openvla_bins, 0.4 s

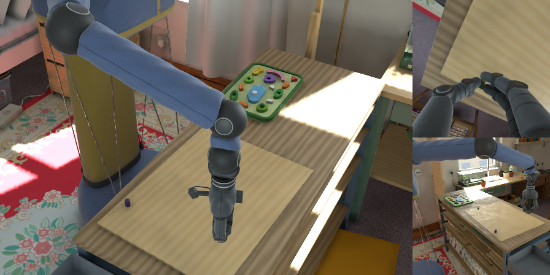R 40 251 1437, -1 79 62, 12 -61 78, 1, tips 0 -12 176, 15 7 176, -15 15 179. Base. Camera 1185, 1 -78 -63

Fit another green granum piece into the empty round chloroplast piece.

142 73 193 129 96 103 0 128 128 128 128 128 128 128 128 128 128 128 128
